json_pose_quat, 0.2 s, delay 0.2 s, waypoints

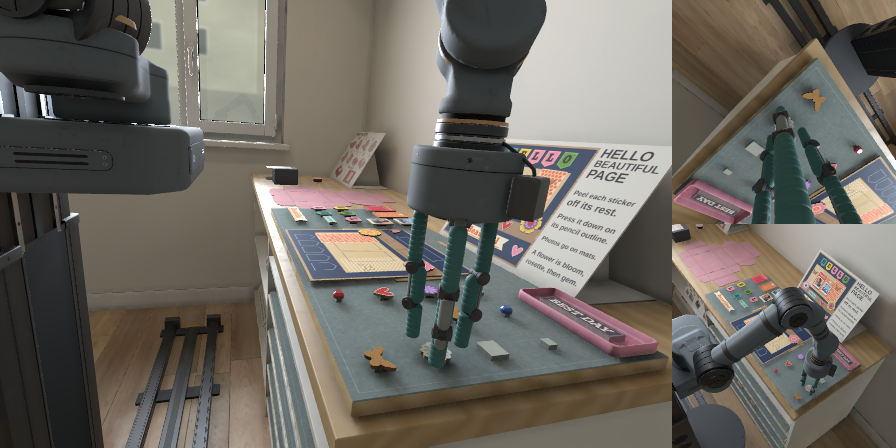R 424 -260 47, -1 0 -100, -100 0 1, 45. Base. Camera 218 -561 251, 26 93 -25, 97 -25 7
{"arm": {"position": [0.424, -0.260, 0.047], "rotation": [0.002, 0.709, -0.705, -0.003], "gripper": 0.045}, "base": [0.000, 0.000, 0.000]}

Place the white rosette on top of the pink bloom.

{"arm": {"position": [0.425, -0.260, 0.041], "rotation": [0.002, 0.709, -0.706, -0.003]}, "base": [0.000, -0.001, 0.000]}
